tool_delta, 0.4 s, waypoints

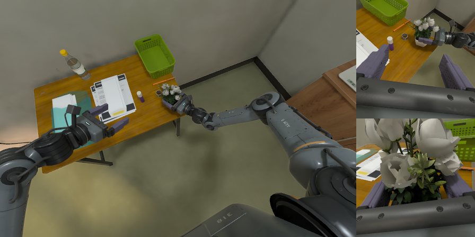R -48 731 422, -77 11 63, 63 0 77, 87. L -239 501 212, 46 53 71, 84 0 -54, 94. Base. Camera 1571, 0 93 36, 100 0 0

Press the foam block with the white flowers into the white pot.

R497500501500501500490 L500500500 B500500500
